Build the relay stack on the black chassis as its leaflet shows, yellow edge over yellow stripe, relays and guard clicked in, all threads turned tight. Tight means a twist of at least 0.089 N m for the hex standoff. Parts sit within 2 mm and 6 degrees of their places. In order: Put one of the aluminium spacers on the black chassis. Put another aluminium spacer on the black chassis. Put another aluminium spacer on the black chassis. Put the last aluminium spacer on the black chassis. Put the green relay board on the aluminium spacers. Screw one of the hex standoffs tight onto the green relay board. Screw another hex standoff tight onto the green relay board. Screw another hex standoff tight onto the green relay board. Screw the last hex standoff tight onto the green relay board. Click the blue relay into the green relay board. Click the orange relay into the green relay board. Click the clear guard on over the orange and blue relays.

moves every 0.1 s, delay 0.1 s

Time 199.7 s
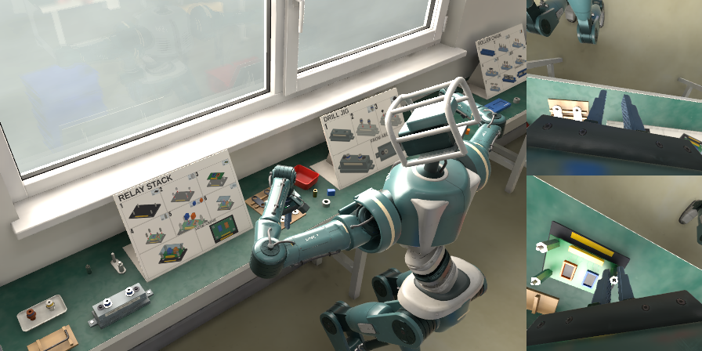C538 R696799699501600500459500409012e711736627 L518777532500600500416500445028e505730459

R499498499500550501500
R500498500500532501500
R500498500
R499498500500502501500
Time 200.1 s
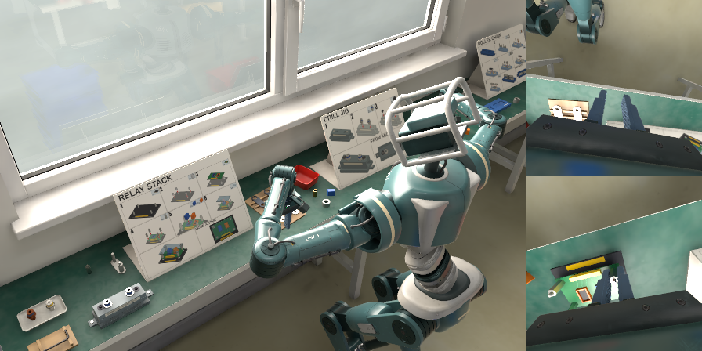C538 R696799699500600500416500446012e711737626 L518776532500600500416500445028e505730459

hold
hold
R500498500500500500510
R500498500500500500509
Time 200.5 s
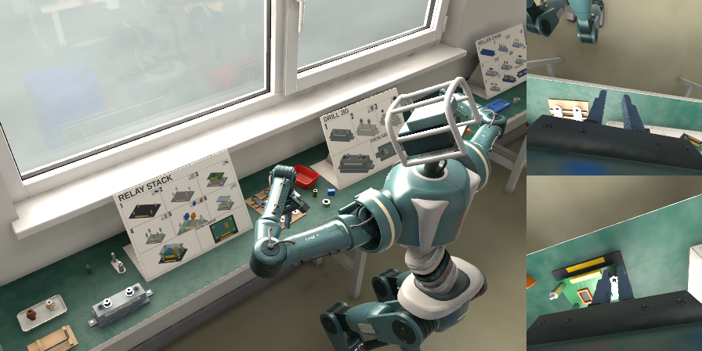C538 R696798699500600500415500447018e711737627 L518776532500600500416500445028e505730459

R500500500
hold
R500501500500496500500
R500500500500478500500
